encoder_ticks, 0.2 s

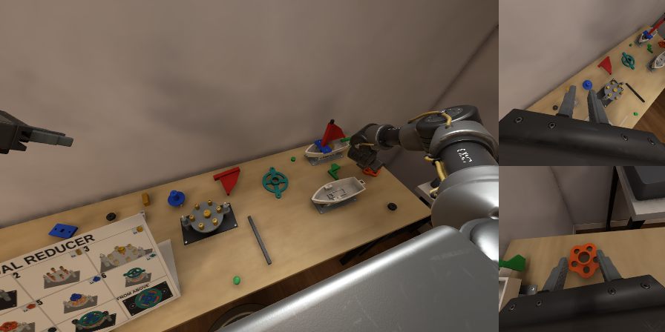R joints 76 57 -124 65 -50 -39 6, 485 -749 62, 13 -74 -66, -99 -17 0, 53. L joints 95 52 -69 103 -74 6 -84, 598 252 415, 41 -49 -77, -77 -64 0, 23. Torso joints 818. Base. Camera 123 -27 711, 62 -23 -75, -35 -94 0
2912,2696,641,2787,1483,1610,2119,53,3126,2638,1267,3224,1210,2120,1089,23,818,0,0,2048

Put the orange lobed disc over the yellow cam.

2876,2676,638,2728,1528,1638,2098,53,3126,2638,1267,3224,1210,2120,1089,23,818,0,0,2048
